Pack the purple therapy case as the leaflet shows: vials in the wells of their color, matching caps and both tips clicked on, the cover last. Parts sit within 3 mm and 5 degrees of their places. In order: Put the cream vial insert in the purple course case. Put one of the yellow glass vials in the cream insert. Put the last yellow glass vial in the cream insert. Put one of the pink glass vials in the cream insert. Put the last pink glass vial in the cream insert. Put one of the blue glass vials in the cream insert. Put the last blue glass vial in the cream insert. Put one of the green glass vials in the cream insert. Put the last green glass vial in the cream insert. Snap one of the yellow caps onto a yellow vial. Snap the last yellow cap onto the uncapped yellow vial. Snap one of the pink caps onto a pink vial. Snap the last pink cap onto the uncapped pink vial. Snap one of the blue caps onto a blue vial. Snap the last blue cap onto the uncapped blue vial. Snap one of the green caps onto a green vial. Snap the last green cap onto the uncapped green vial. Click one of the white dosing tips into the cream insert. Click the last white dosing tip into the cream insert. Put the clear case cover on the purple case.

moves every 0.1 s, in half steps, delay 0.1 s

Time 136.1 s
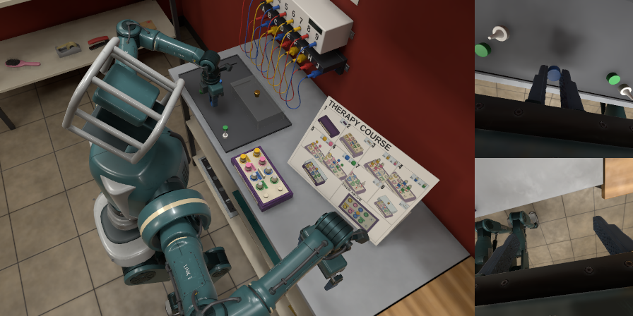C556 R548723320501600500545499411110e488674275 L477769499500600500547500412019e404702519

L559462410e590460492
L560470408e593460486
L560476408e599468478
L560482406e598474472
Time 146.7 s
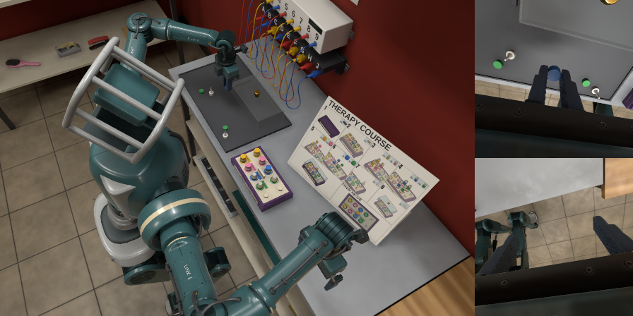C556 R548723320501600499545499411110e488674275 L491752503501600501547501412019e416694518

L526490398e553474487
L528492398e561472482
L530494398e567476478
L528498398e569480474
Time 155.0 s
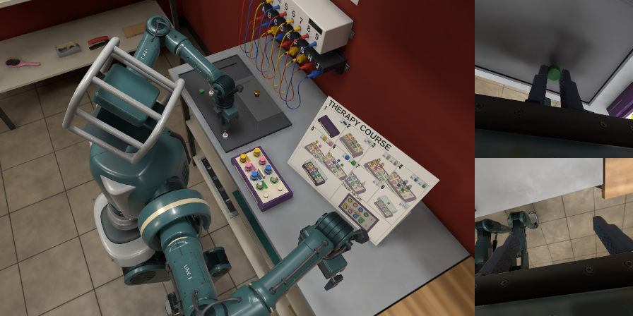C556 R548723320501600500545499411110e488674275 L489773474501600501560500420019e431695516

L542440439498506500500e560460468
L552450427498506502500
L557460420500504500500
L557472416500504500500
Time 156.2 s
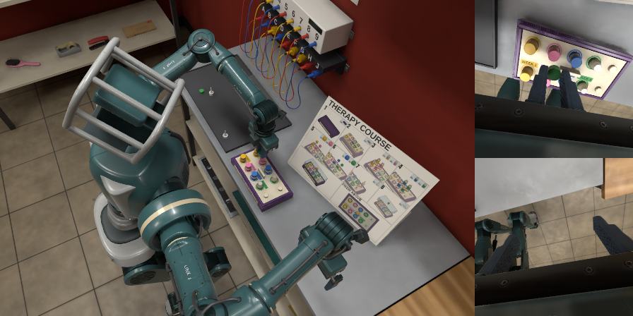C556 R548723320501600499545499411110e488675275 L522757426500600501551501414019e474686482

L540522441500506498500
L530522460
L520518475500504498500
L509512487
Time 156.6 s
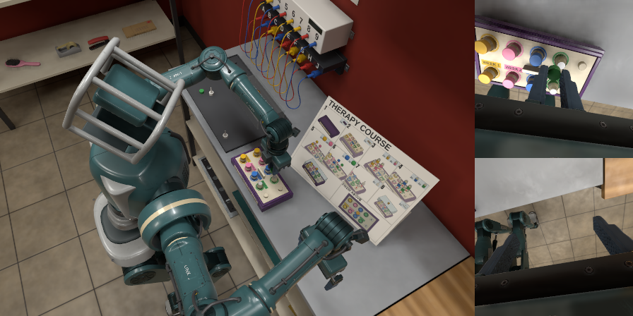C556 R548723320501600499545499411110e488674275 L531761413500600501547501412019e482691469

hold
hold
hold
L502508502
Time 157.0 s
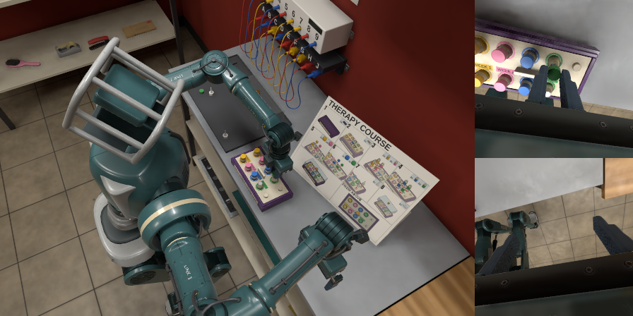C556 R548723320501600500545499411110e488675275 L532762411501600501546500411019e483692467

L502516502
L500520500
L500518500
L500520500
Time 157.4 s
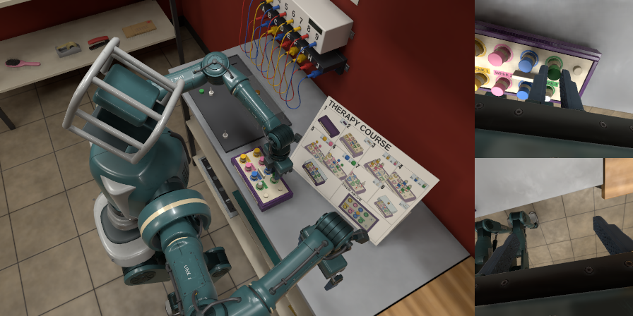C556 R548723320501600500545499411110e488675275 L533765412501600501546500411019e484694467

L500520500
L500520500
L500524500
L498528500
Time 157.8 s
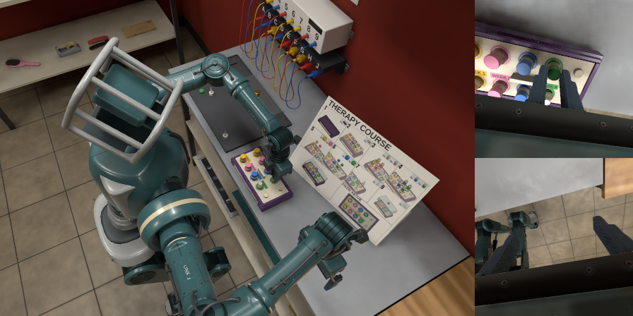C556 R548723320501600500545499411110e488674275 L533767412502600501546500411019e484695467

L498530500
L498530500
L498528500
L498518500
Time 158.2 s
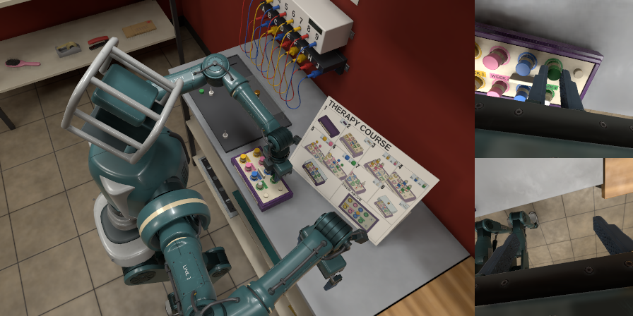C556 R548723320501600500545499411110e488675275 L533768411502600501546500411019e484696467

L498506500
L498496500
L498490500
L498488500
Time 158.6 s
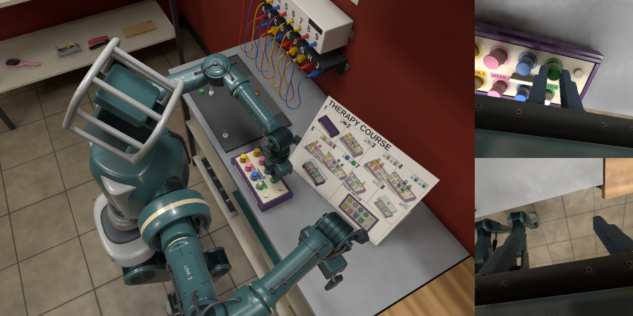C556 R548723320501600500545499411110e488675275 L533767411501600501546500411019e484695467

hold
hold
hold
L500506500
L502510500500500500514
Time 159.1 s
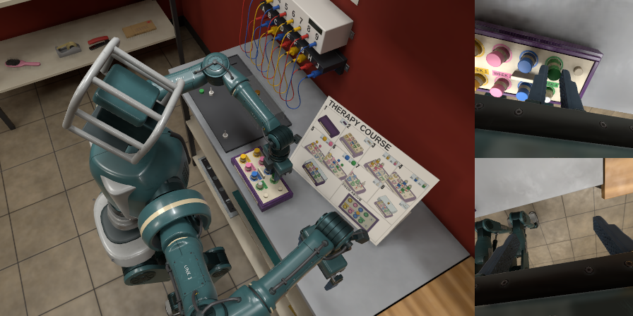C556 R548723320501600500545499411110e488675275 L532766411501600501546500411019e484695467

L502508500
hold
hold
hold
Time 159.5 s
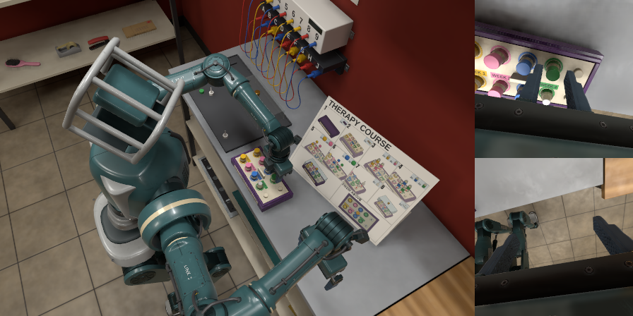C556 R548723320501600500545499411110e488675275 L533767412501600501546500411033e484695467

hold
L498486502
L494470506
L484462527e484468527
L471466548
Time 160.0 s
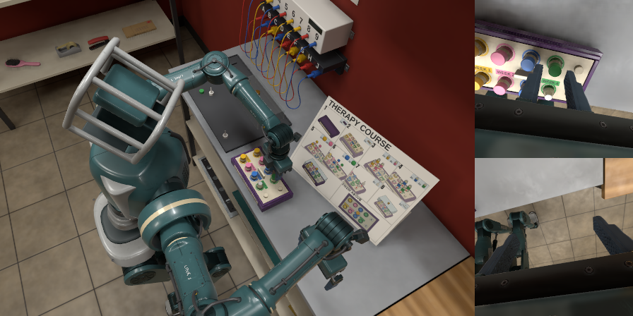C556 R548723320501600500545499411110e488675275 L532763413501600501546500411033e483694468

L456472573
L447480585
L444484594
L442490594
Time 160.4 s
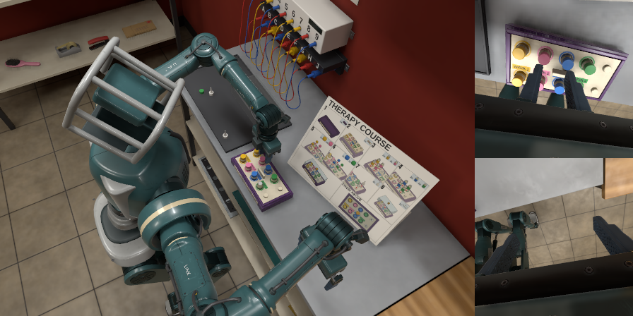C556 R548723320501600500545499411110e488674275 L522758428501600501546500411033e475688482

L442492594500498502500e429488577
L442496594e422490571
L442496594
L442498594
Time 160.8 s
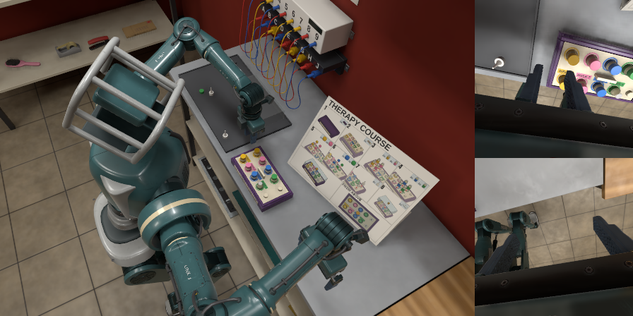C556 R548723320501600500545499411110e488674275 L510756448501600500547500412033e460685499

L442500594
L442502594
L442502594e404510542
L444504594
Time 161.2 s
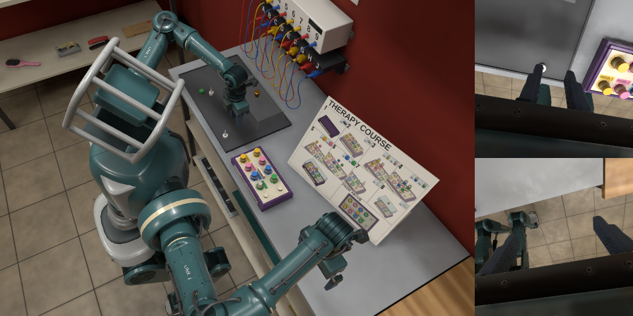C556 R548723320501600500545499411110e488675275 L498756468501600500547500412033e440688511

L444504594
L442506594
L442508594
L442510594
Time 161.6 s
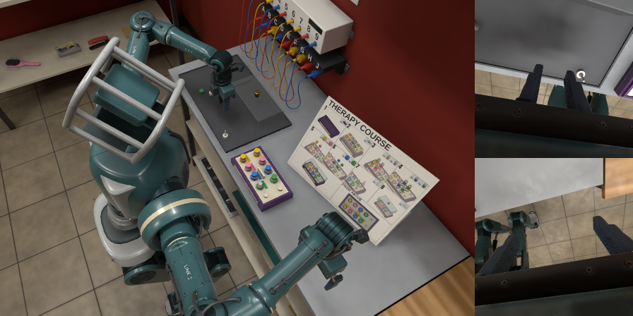C556 R548723320501600500545499411110e488674275 L486757488501600500547500412033e419693518

L444510594e418526501
L444512594
L443516592
L443520590
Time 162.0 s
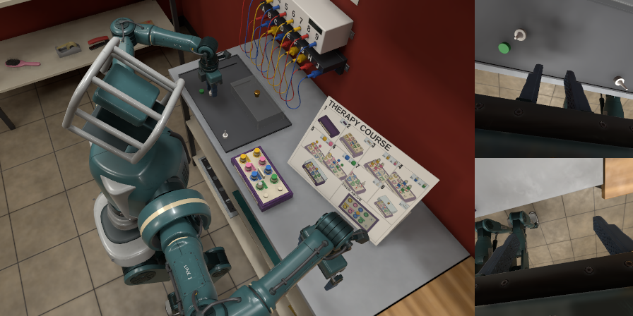C556 R548723320501600500545499411110e488674275 L474759508501600500547500412033e400699519

L451520579
L460518565
L473516548
L482514533
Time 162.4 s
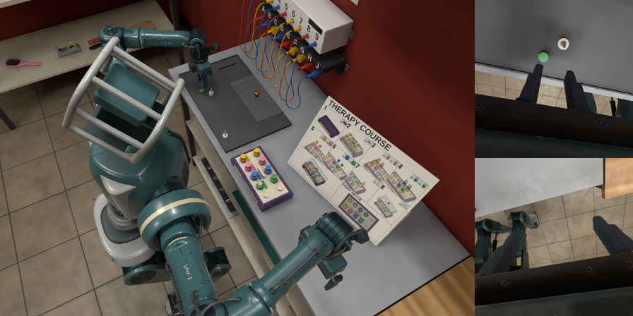C556 R548723320501600500545499411110e488674275 L464764523501600500547500412033e389706517

L491508517
L496502504
hold
hold
L502516500
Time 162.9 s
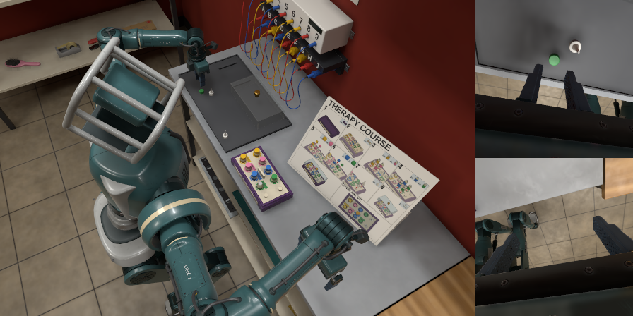C556 R548723320501600500545499411110e488674275 L462765527501600500547500412033e387707516

L502532500
L500548500
L500552500
L500546500
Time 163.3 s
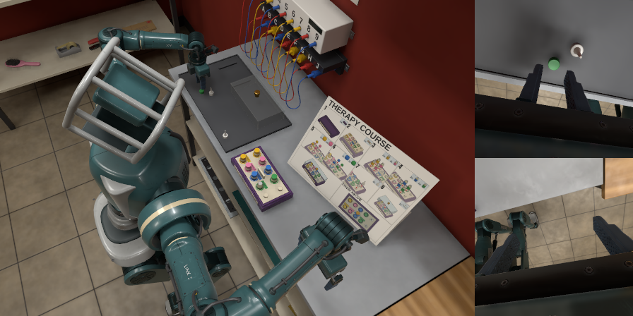C556 R548723320501600500545499411110e488674275 L463771527501600500547500412033e388707516

L500532500500500500480
L500518500
L500510500
hold
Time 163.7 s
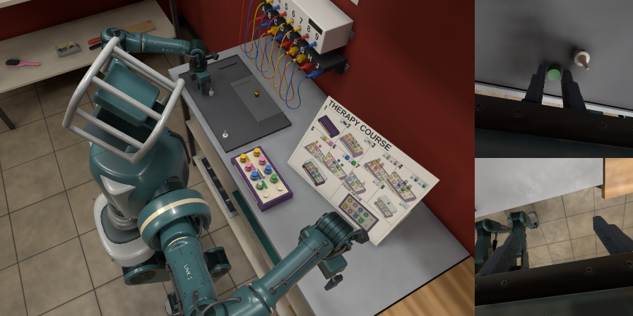C556 R548723320501600500545499411110e488674275 L463778527501600500547500412020e389708517

hold
L502488496500500500490
L503472490500500500490
L512454473500500500491
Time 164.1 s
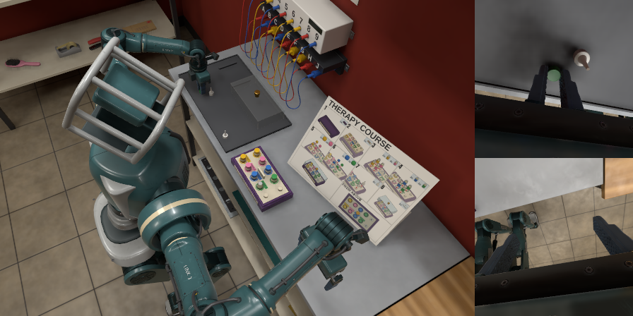C556 R548723320501600500545499411110e488674275 L463778526501600500547500412019e389708517

L521448455
L532448434
L541454417e539476510
L546460405e553470511
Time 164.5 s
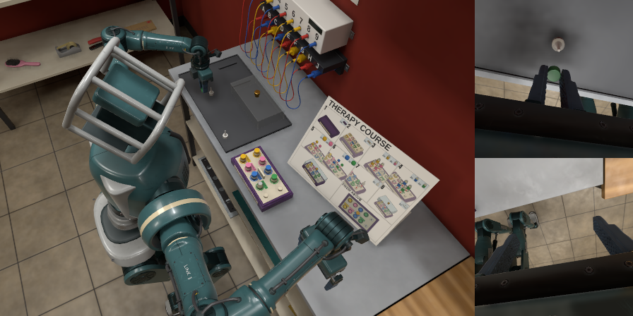C556 R548723320501600500545499411110e488674275 L467768517501600501547500412019e391706517

L546468403e563464508
L546476401e568466506
L548480401e580464501
L548482401
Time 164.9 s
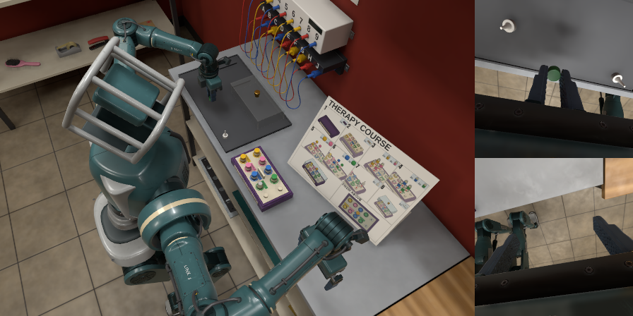C556 R548723320501600500545499411110e488674275 L476761497500600501547501412019e404699519

L548484401
L548490401
L550492401e603470474
L548494399e602470466
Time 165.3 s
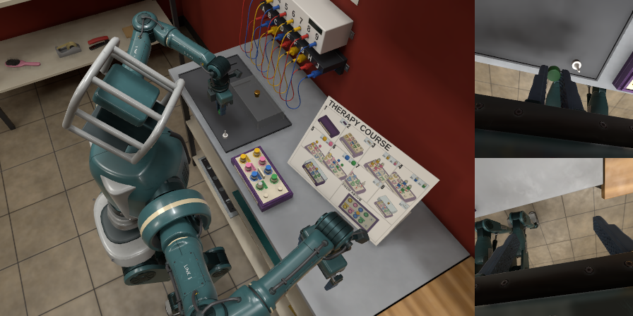C556 R548723320501600499545499411110e488674275 L486757476500600501547501412019e424692517

L548494399e600474458
L548496399e597482452
L550498401e595486444
L548500401e590488438
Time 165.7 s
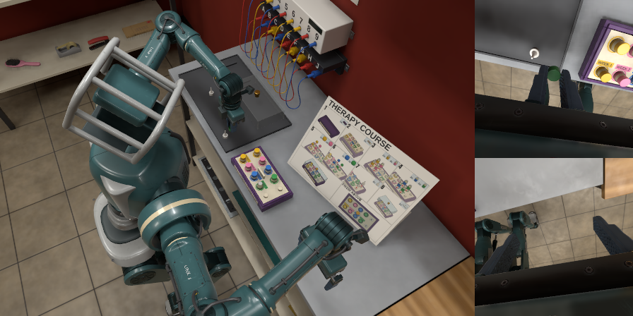C556 R548723320501600499545499411110e488675275 L496756455500600501547501412019e446686508

L548504401
L548506399
L548508399
L548510401
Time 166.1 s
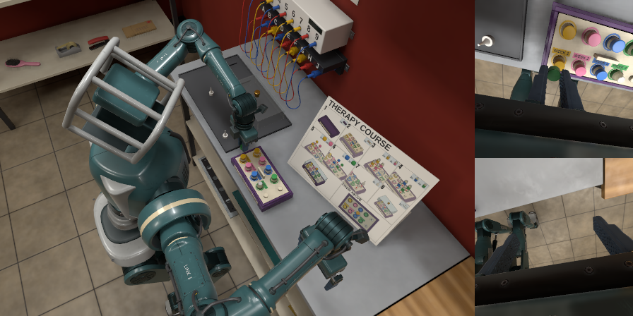C556 R548723320501600499545499411110e488674275 L506757433500600501547501412019e465685494

L548514403
L541518415e549510421
L534518432500502498500
L525516450
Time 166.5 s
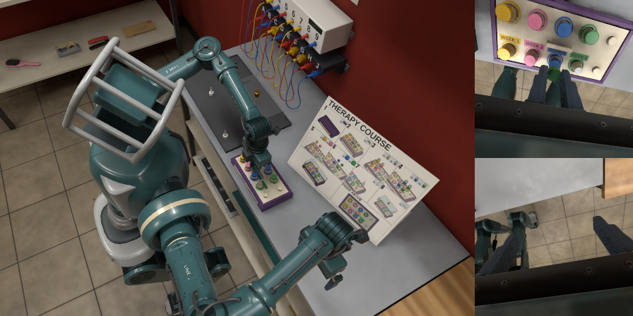C556 R548723320501600499545499411110e488674275 L516760413500600501547501412019e478688476

L518514467
L509508485
L504502496
hold
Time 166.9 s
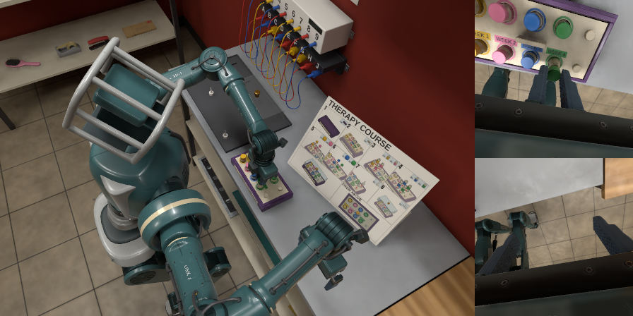C556 R548723320501600500545499411110e488674275 L520763405500600501546501411019e482690468

hold
L500508500
L500516500
L500520500
L500518500
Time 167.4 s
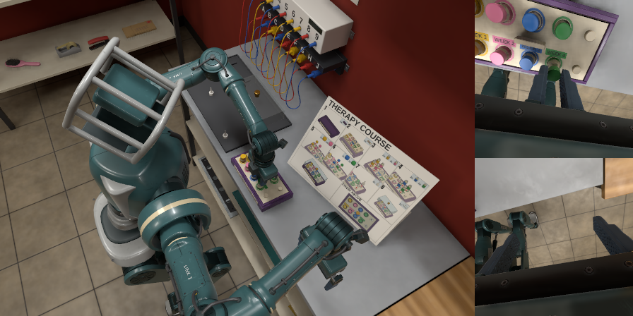C556 R548723320501600500545499411110e488674275 L520764405500600501546501411019e483691468

L500520500
L500520500
L500520500
L500524500
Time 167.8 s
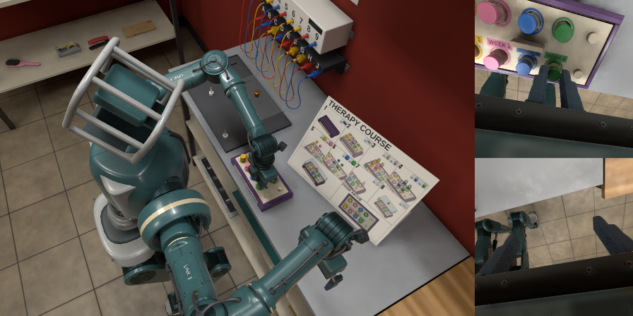C556 R548723320501600500545499411110e488674275 L520768405501600501546501411019e483693468

L500528500
L500530502
L498530502
L498526502
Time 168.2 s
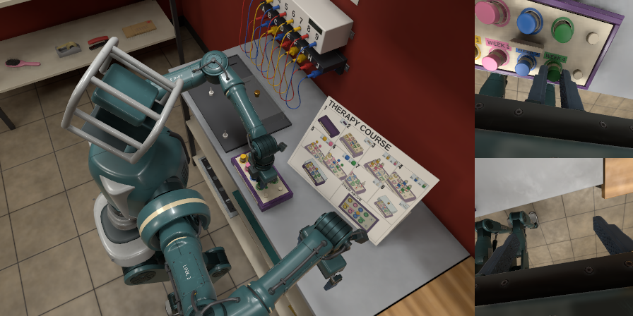C556 R548723320501600500545499411110e488674275 L520768405501600501547500411019e483693467

L498514502
L498502502
L498492500
L498486500
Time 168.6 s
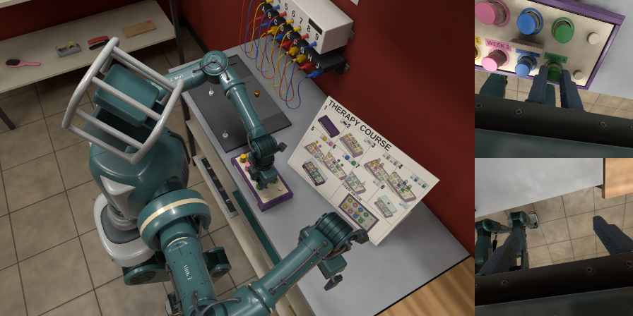C556 R548723320501600500545499411110e488675275 L520768405501600501546500411019e483693468

L500486500
hold
hold
hold
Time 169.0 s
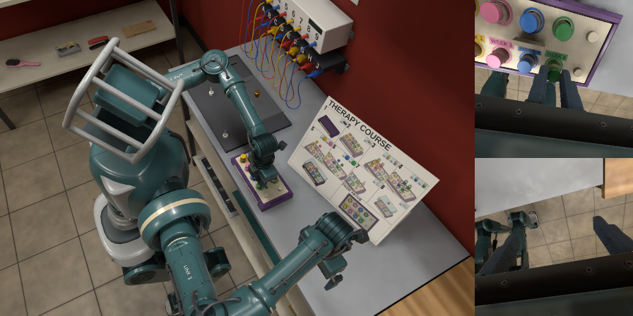C556 R548723320501600500545499411110e488674275 L520766405500600501546501411019e483692468

L500508500
L500514500500500500514
L500512500
hold
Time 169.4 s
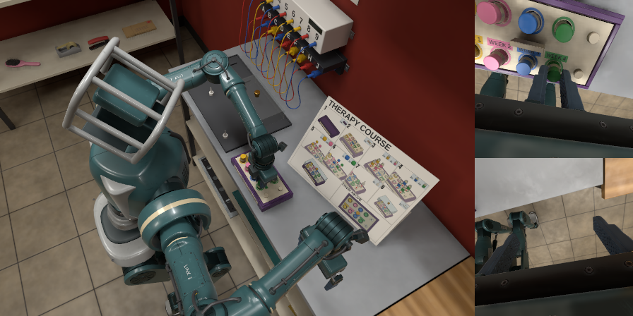C556 R548723320501600500545499411110e488674275 L520768405500600501546501411024e483693468

hold
hold
hold
L500486500
L498472502
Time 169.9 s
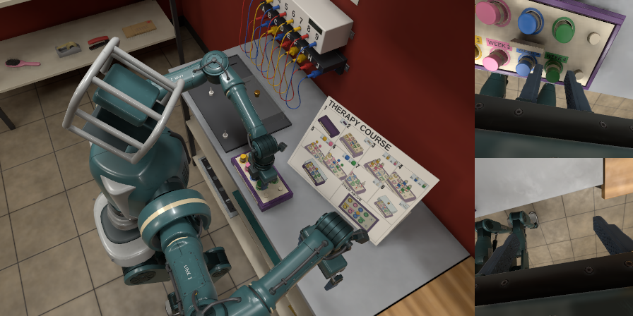C556 R548723320501600500545499411110e488674275 L520768405500600501546501411033e483693468

L489464521
L478468541
L468476564
L459486579e454478575
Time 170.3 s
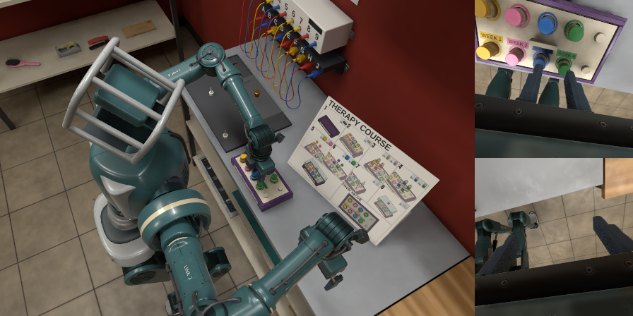C556 R548723320501600500545499411110e488674275 L517761411501600501546501411033e480690473

L453494587e445482582
L453498589e441490578
L453500589e437496576
L453504589e432500572
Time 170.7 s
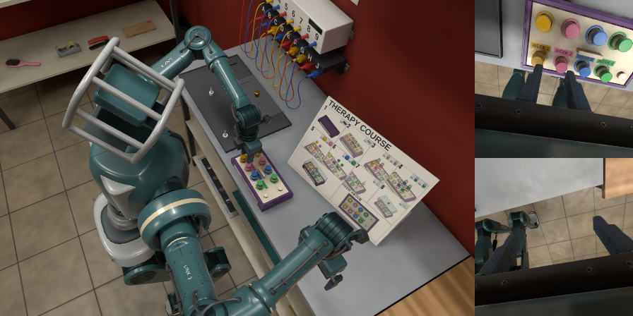C556 R548723320501600500545499411110e488675275 L507760429501600501546500411033e469686489

L453506587e428504569
L453508587e424506563
L455508587500498500500e419508557
L455512585
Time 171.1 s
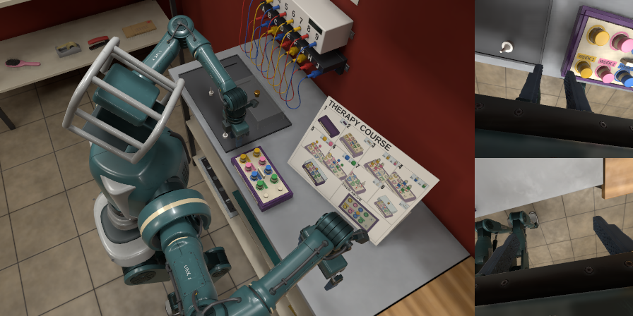C556 R548723320501600500545499411110e488674275 L497761448501600501547500411033e454687504

L460514575
L468516562
L477514546
L484512531
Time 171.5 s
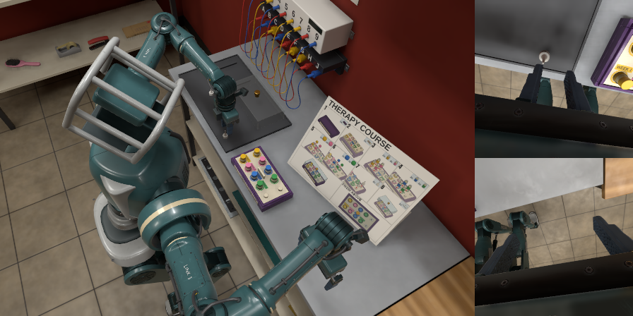C556 R548723320501600500545499411110e488674275 L490764463501600500547500412033e438691513

L493506514
L498502504
hold
hold
L500516500
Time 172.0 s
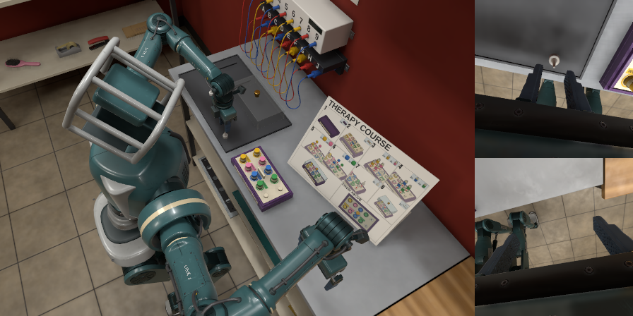C556 R548723320501600500545499411110e488674275 L488765466501600500547500412033e434692515

L500534500
L500546500e512514499
L500548500
L500542500
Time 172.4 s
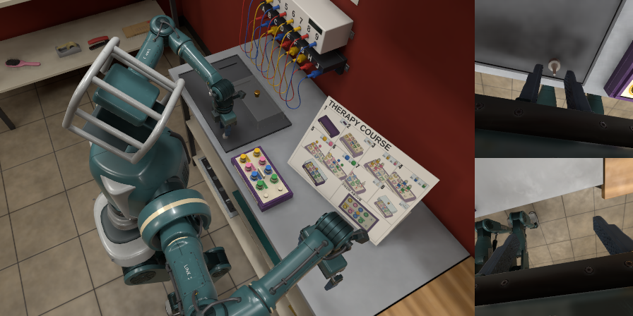C556 R548723320501600500545499411110e488674275 L488772466501600500547500412033e435694515

L500532500500500500479
L500520500
L500510500
hold
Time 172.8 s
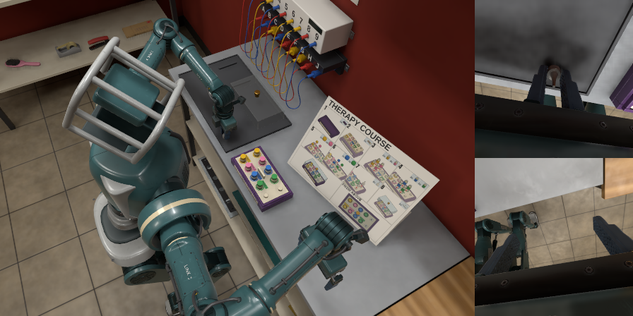C556 R548723320501600500545499411110e488674275 L488778466501600500547500412020e437697515

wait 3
L502488498500500500490
L504470494
L511450485
L520440473
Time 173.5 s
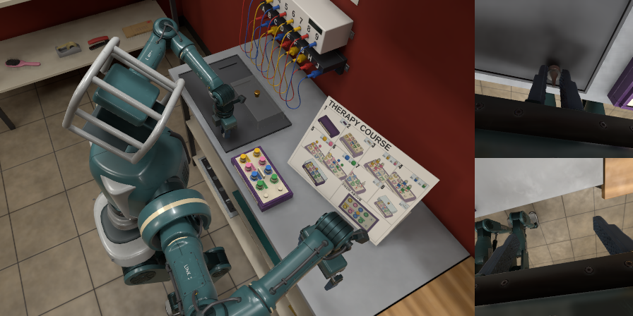C556 R548723320501600500545499411110e488674275 L489776465501600500547500412019e437696515

L537438454e544462473
L550442437e566460460
L558452426e577468449
L561464422e579478443
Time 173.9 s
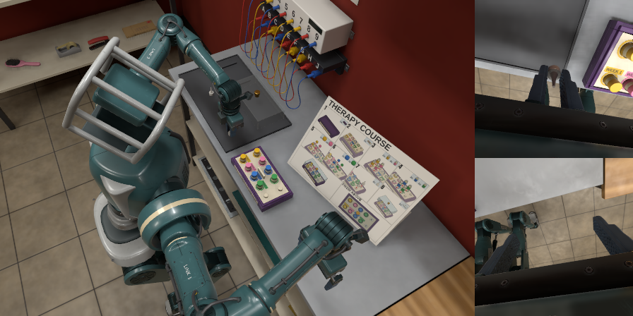C556 R548723320501600499545499411110e488674275 L496763456500600501547501412019e446689509

L563474418
L565480416
L565488416
L565494416
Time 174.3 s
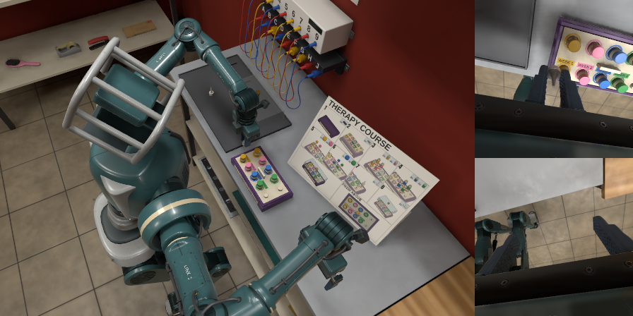C556 R548723320501600499545499411110e488675275 L509757439500600501547501412019e463686496

L565500416e565506418
L565506416e559508414
L565512418
L565516420
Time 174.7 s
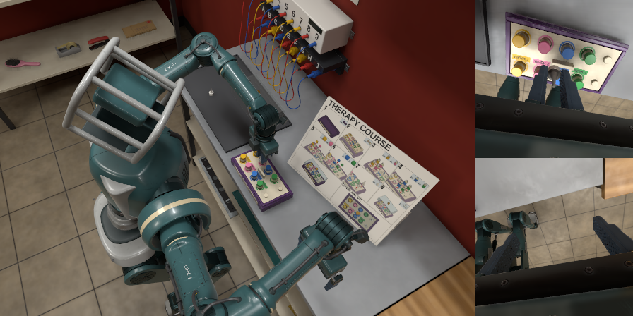C556 R548723320501600499545499411110e488674275 L522756421500600501547501412019e477687479

L556522430
L545524443
L532524462
L523518477
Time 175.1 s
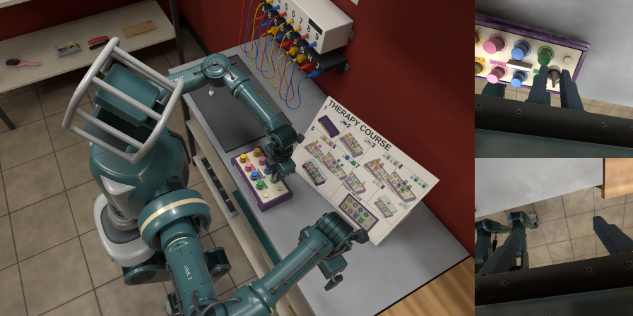C556 R548723320501600499545499411110e488674275 L534760406500600501547501412019e485693461

L511512489
L504504496500502500500
hold
hold
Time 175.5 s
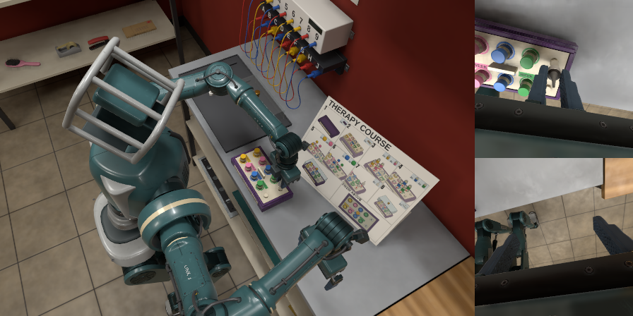C556 R548723320501600500545499411110e488674275 L537763402501600501547500412019e487696457

L500514502
L502528502
L502530500
L502522498
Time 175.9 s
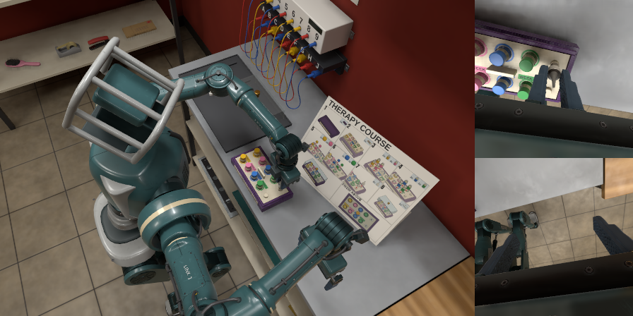C556 R548723320501600500545499411110e488674275 L537766402500600501546501411019e487697457

L500516500
L500516500
L500518500
L500522500
